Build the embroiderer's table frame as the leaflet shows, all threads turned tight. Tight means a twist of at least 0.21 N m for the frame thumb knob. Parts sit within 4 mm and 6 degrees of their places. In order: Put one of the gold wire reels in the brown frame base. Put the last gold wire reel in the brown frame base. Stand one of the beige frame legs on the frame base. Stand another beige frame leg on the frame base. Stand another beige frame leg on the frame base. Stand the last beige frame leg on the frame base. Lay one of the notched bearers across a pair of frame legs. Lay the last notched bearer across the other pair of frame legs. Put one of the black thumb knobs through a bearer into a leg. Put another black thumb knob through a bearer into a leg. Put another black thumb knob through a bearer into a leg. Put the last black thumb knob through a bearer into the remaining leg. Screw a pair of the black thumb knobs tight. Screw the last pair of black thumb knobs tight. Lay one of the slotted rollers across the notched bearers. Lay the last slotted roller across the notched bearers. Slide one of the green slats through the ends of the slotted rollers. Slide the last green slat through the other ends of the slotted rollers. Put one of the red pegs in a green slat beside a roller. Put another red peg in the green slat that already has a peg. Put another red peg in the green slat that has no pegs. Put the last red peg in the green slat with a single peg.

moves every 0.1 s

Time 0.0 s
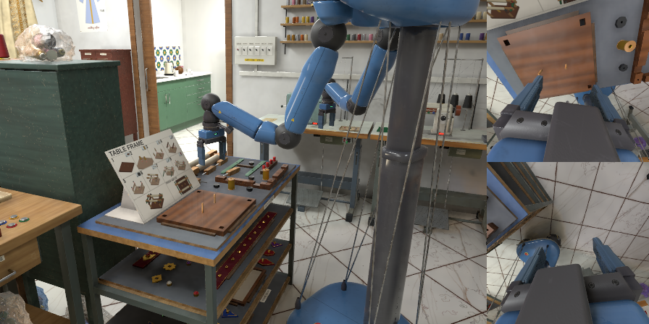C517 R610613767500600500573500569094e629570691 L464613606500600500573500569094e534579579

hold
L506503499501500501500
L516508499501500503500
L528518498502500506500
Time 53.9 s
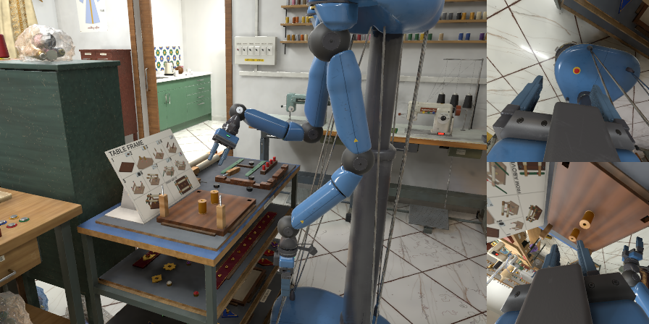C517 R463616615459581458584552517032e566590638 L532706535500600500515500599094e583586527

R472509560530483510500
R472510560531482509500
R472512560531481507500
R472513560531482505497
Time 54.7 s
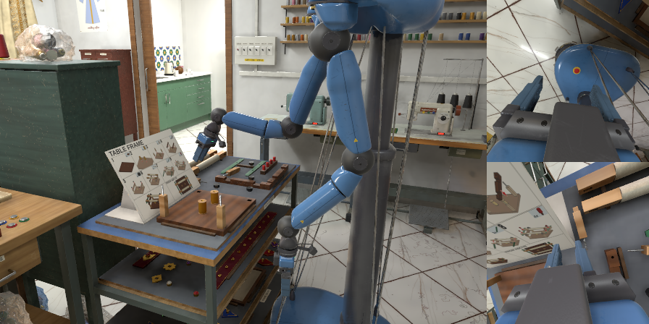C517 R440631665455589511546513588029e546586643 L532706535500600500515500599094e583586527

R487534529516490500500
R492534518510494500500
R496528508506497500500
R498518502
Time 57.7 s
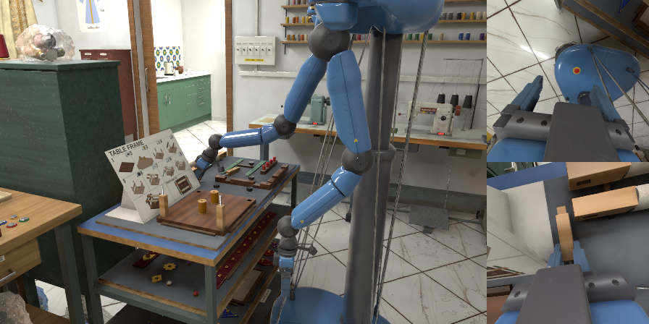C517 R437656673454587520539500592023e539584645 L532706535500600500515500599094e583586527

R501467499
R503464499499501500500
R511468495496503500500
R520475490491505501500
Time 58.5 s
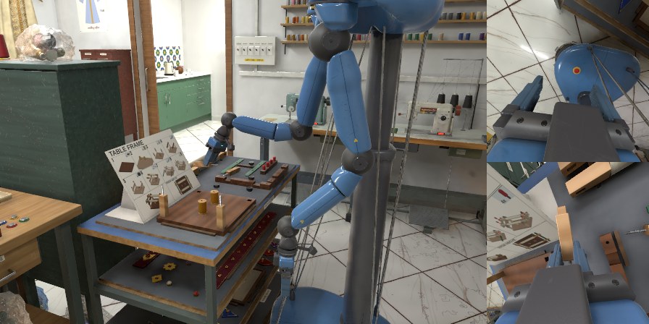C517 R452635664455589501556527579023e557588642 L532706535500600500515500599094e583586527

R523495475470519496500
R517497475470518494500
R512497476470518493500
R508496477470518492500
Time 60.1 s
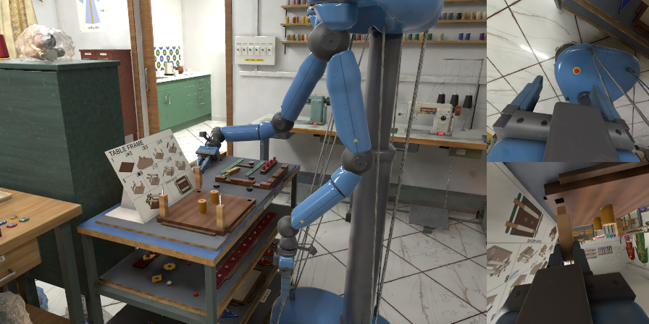C517 R445632633466550420592500461023e537582651 L532706535500600500515500599094e583586527

R500500500
hold
hold
hold
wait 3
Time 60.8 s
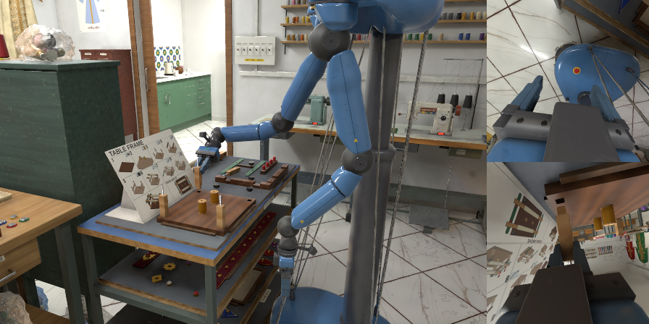C517 R445633633466550420592500461023e537582651 L532706535500600500515500599094e583586527

R500506500
R500512500
R500512500
R500511500
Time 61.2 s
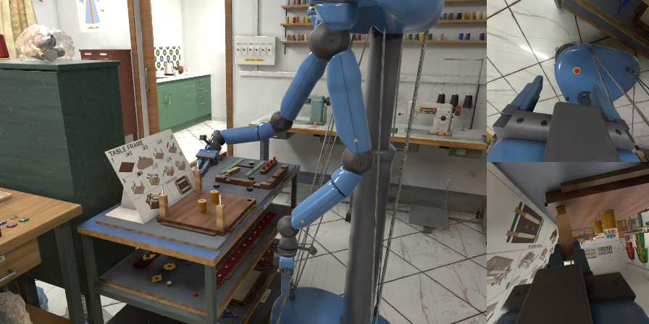C517 R445637633466550420592500461023e536581652 L532706535500600500515500599094e583586527

R500512500
R501516500
R501518499501500499500
R500517499
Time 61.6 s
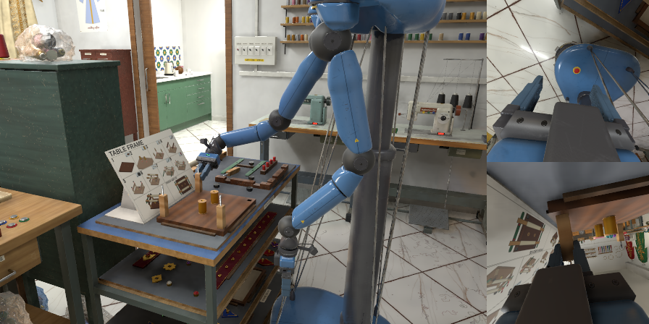C517 R445640633465548420592500461023e533579653 L532706534500600500515500599094e582586527

R500509499
R500503499
R500502499
hold
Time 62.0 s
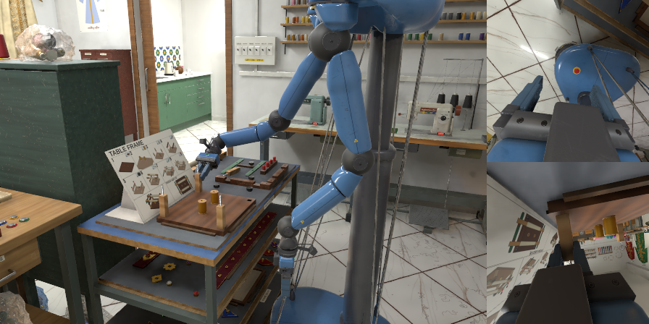C517 R445640633466549420592500461023e534580653 L532706535500600500515500599094e583586527

hold
hold
R501502500501500499516
hold
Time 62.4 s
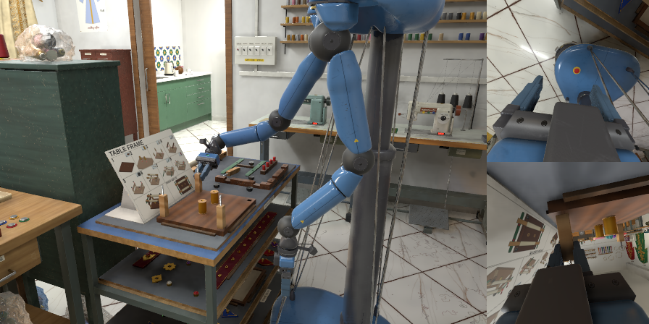C517 R445640633466549420592500461023e534580653 L532706535500600500515500599094e583586527

hold
hold
hold
hold
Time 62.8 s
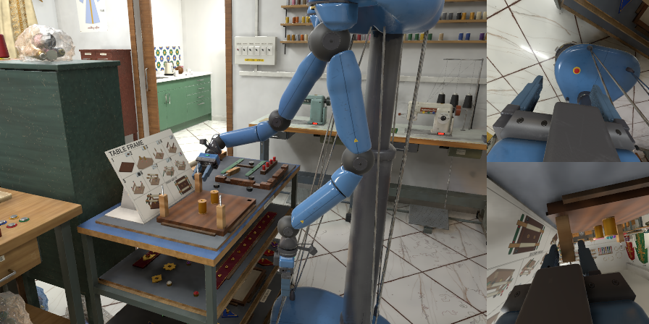C517 R445641633466550420592500461039e534580653 L532706535500600500515500599094e583586527

R501494502
R503485507
R506482514502500499500
R510484522506500496500
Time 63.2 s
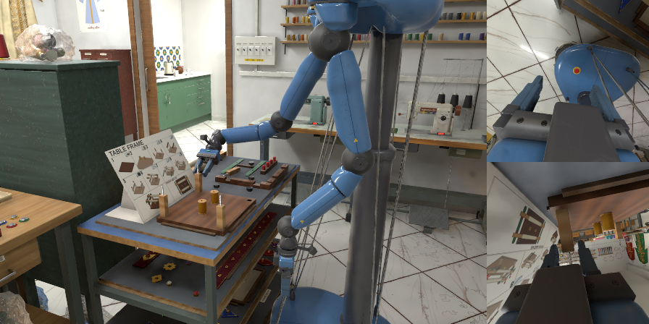C517 R447636636467551421592499461039e536581653 L532706535500600500515500599094e583586527

R515490531513500492500
R519498541521501487500
R523504547526502484497
R524507548528502483500
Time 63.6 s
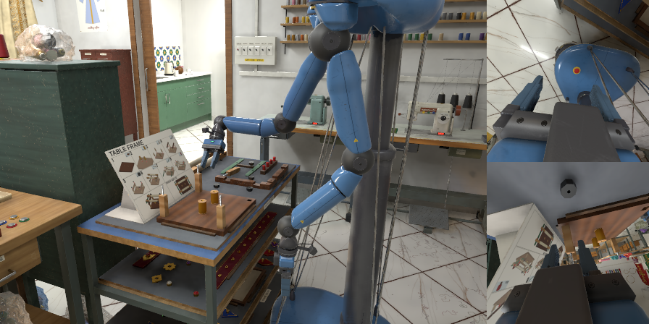C517 R455634653477577440591495458039e540583653 L532706535500600500515500599094e583586527

R524508549529502483500
R523508550529502484500
R523508550530502484500
R524508549530502484500
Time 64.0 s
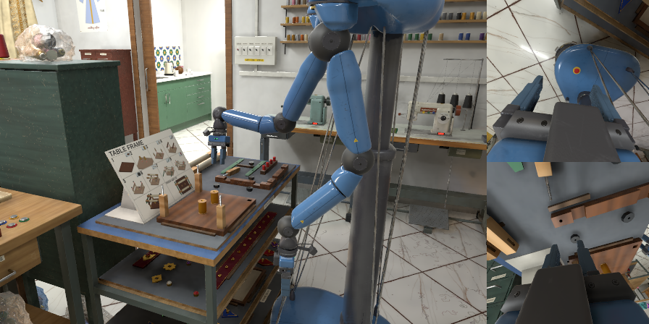C517 R465637675497598480587493452036e539582653 L532706535500600500515500599094e583586527

R524508549530502484500
R524508549531502485500
R522509546529502486500
R519511540525502488500
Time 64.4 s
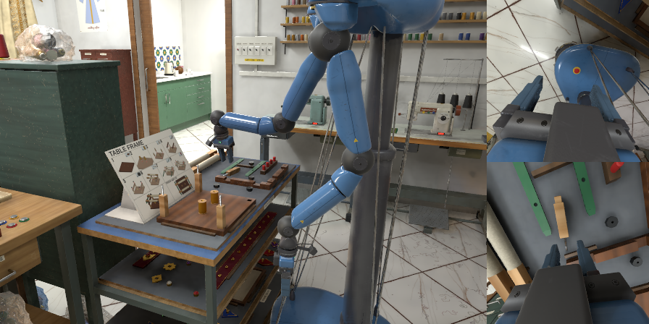C517 R476641697520595524584496446036e538582652 L532706535500600500515500599094e583586527

R514511530519501491500
R508511517511500495500
R503509507505500498500
R501504502503500499500
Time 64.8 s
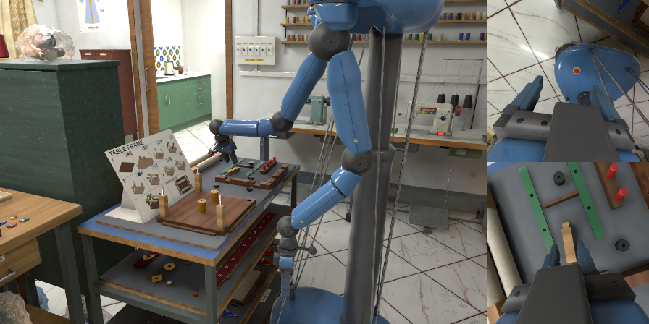C517 R480645706528587540583499444036e537581652 L532706535500600500515500599094e583586527

R500501500
hold
hold
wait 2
R501500500
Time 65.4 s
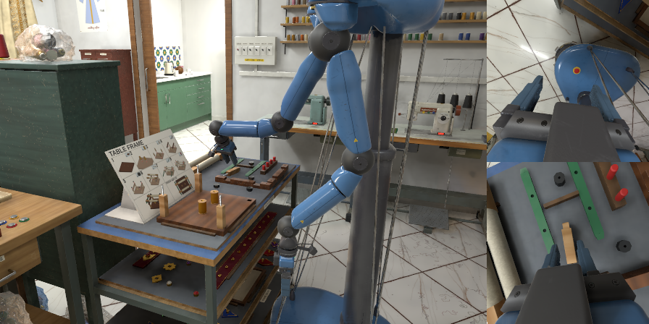C517 R480646706528586542583500444036e536581652 L532706535500600500515500599094e583586527

hold
R500500500
hold
R500504500
R501512500
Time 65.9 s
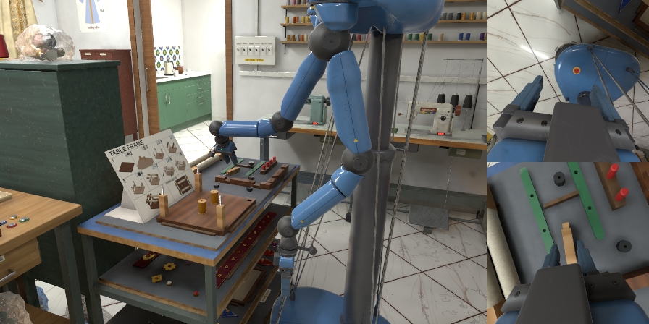C517 R480647706528586542583500444036e536581652 L532706535500600500515500599094e583586527

R501519500
R501522500
R500520500
R500515500499499501500
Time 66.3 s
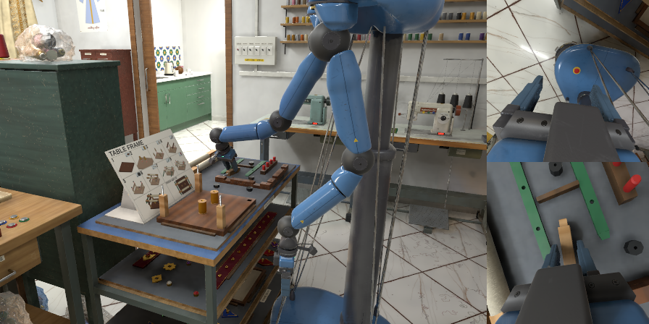C517 R480656706529586542583499444036e534580653 L532706535500600500515500599094e583586527

R500509500
R501504500500500500500
hold
hold
R500500499500500500464
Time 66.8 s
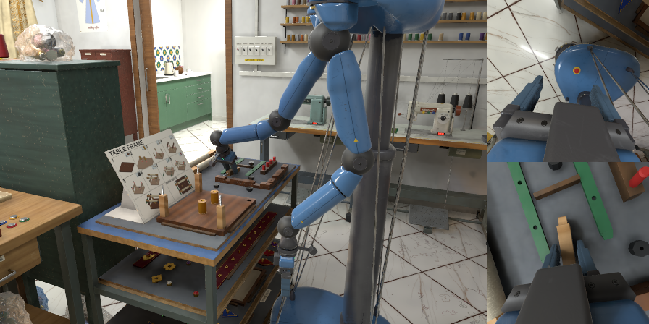C517 R480658706528587541583500445036e534580653 L532706535500600500515500599094e583586527

hold
R500499500
hold
hold
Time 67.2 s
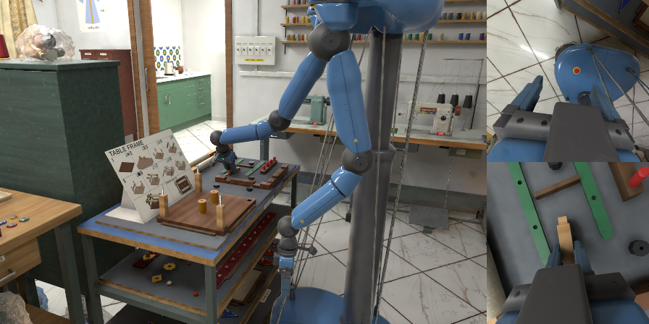C517 R480658706528587541583500445023e534580653 L532706535500600500515500599094e583586527

hold
R500500500
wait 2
R500489500
R501478498499500500500
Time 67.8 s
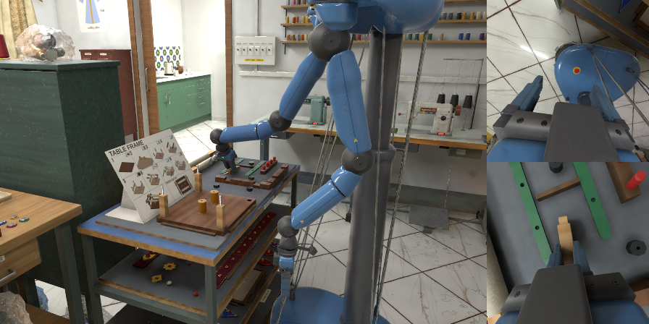C517 R480655705528587541583500445023e535580653 L532706535500600500515500599094e583586527

R502473492496500502500
R504472483493500503500
R507473470488499505500
R509477457482498508500
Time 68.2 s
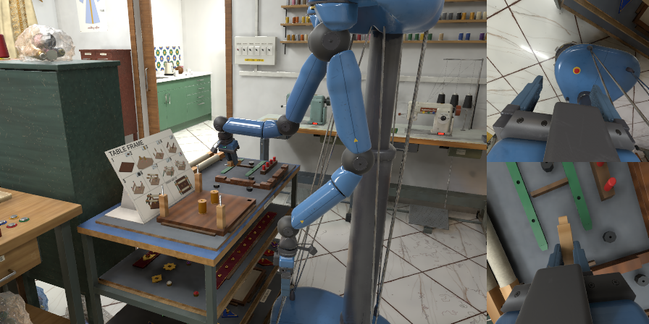C517 R482644698523592531584498446023e543584649 L532706535500600500515500599094e583586527

R511482447477498510500
R512485441475498511500
R513488439474498512500
R513489438473498513500
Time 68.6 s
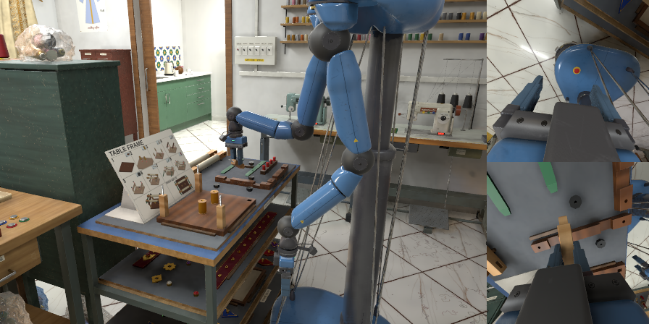C517 R488636669503600492587494451023e557588644 L532706535500600500515500599094e583586527

R512490438473498513500
R512490437474498513500
R512491437474498514500
R512491438474498514500
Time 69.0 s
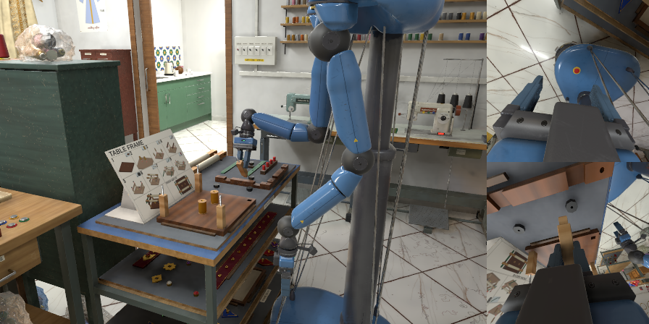C517 R493632642484588455590494457023e573590637 L532706535500600500515500599094e583586527

R513492439474498514500
R512495441474499515500
R511499448477499513500
R510504456481499511500
